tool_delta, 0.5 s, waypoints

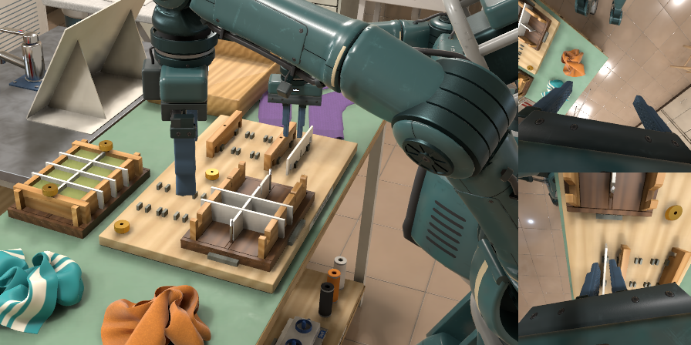R 94 738 1390, 0 100 0, -100 0 10, 18. L -70 420 724, 0 100 0, 5 0 -100, 110. Base. Camera 867, 1 52 85, 100 -3 0

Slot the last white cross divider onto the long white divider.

R454490523500500532500 L500500500 B500500500
